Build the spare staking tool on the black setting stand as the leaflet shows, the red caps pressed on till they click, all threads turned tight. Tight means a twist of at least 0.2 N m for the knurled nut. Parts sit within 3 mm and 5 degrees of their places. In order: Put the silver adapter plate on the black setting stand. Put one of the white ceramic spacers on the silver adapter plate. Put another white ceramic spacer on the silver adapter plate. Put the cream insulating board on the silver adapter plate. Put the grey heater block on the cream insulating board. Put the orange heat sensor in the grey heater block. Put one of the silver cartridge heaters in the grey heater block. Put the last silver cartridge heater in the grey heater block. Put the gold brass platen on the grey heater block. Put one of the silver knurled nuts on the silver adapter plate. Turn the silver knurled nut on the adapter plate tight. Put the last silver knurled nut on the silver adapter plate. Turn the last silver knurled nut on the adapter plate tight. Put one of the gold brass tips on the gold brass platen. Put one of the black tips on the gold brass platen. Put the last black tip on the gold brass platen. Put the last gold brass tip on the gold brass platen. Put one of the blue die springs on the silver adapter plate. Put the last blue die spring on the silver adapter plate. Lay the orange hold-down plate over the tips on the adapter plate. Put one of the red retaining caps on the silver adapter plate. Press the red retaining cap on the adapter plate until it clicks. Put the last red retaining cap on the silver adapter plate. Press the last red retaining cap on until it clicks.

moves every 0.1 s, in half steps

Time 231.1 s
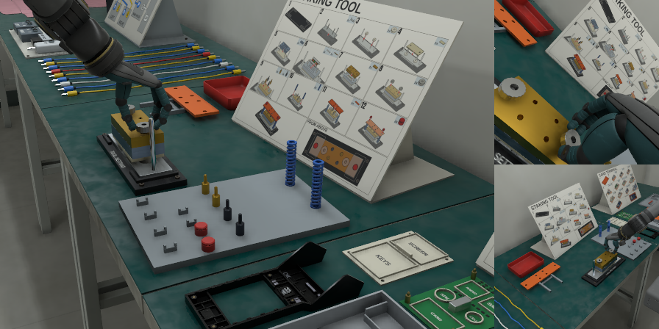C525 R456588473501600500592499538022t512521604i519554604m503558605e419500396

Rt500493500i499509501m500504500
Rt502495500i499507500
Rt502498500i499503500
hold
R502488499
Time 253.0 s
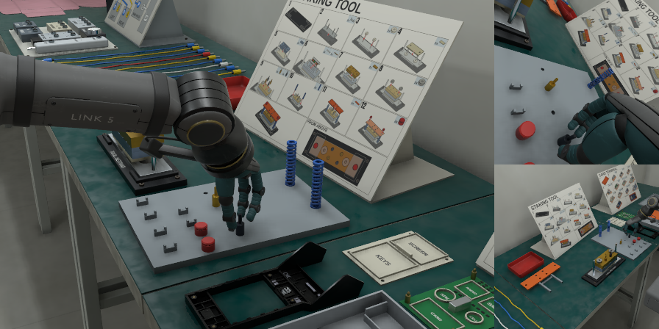C525 R496602419500600500547500588021t512522605i518556605m503556606e413538375

Re500514500
hold
Rt500504500i500497500m501496500
Rt500507500i500495500m501494500
Ri500495500
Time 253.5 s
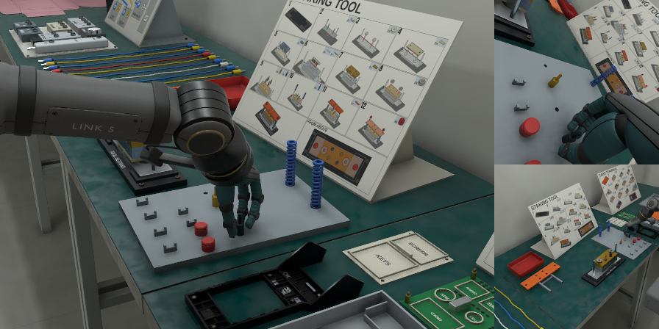C525 R496604419500600500547500588016t512525605i518554605m504553606e413540375

Rt500506500i500495500m500494500
Rt500506500i500495500m500494500
Rt500506500i500495500m500494500
Rt500502499i500497500m500498499
Rt501506498i500497499m500498498
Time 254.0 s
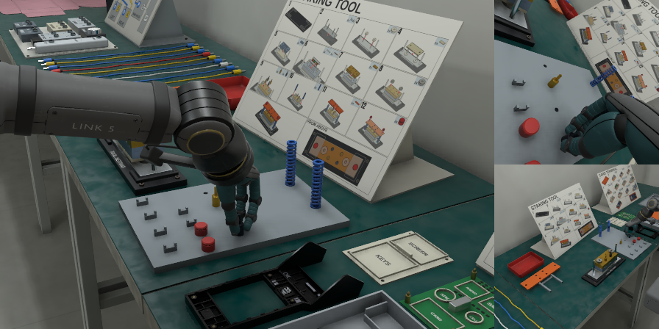C525 R496603419500600500547500588006t512530606i518549606m504547607e413540375

Rt501509497i500495498m500497498
Rt501509497
Rt500506498i499497498m500498499
hold
hold
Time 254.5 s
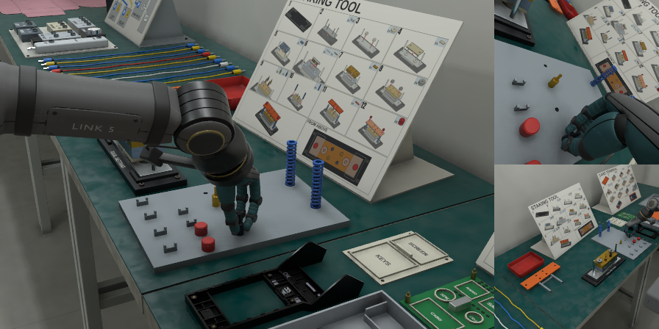C525 R496604419500600500547500588005t512531605i518549605m503547606e413540375

hold
R499474504
R495446509
R486416527
R472400546
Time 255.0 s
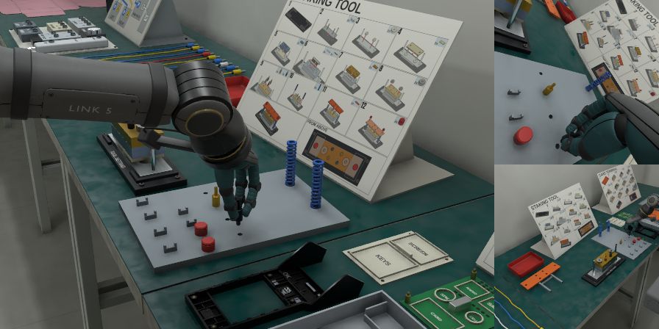C525 R495597421500600500547500588005t512531605i517549605m503547606e412535375

R456406573
R442420592500500500500i500495499
R434444608t500507498e485438500
R427462614m500497499e492444506
R426478620e501446513
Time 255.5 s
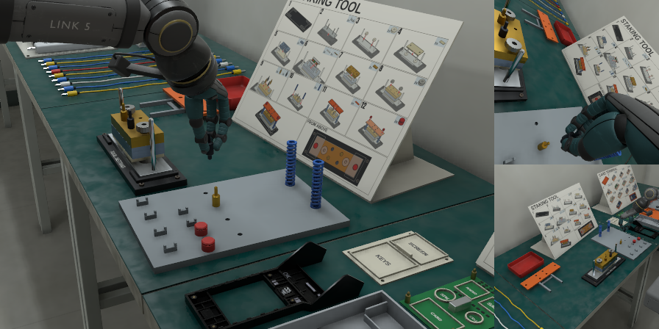C525 R484581439500600499548500588005t512531605i518549605m503547606e408521374

R423490622e508444523
R423494622e515440534
R423498622e520434545
R423500622e526430560
R423504622e528426575
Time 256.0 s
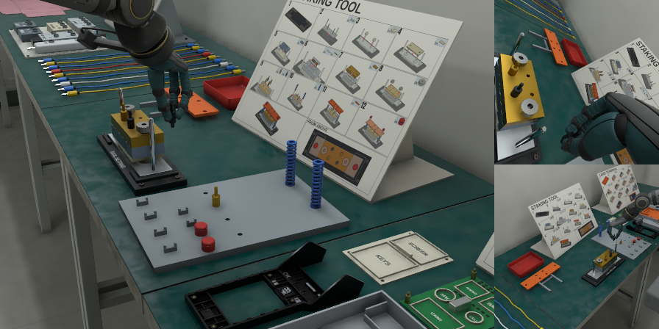C525 R467579465500600499548501588005t512531605i518549605m503547606e412507382

R423506622e530422592
R427512616e525422607
R439520597e521434606
R454524574e515452592
R473520542e508474559
